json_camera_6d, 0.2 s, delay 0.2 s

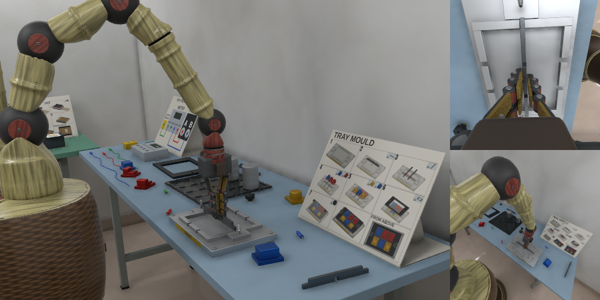R -20 189 1468, 7 97 23, -89 16 -42, 7. Base. Camera 1376, -7 -97 -23
{"arm": {"position": [-0.020, 0.189, 1.468], "rotation": [0.449, 0.178, -0.876, -0.891, 0.161, -0.424], "gripper": 0.007}, "base": [0.000, 0.000, 0.000]}

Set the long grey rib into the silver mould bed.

{"arm": {"position": [-0.020, 0.198, 1.469], "rotation": [0.449, 0.177, -0.876, -0.891, 0.163, -0.424], "gripper": 0.000}, "base": [0.000, 0.000, 0.000]}
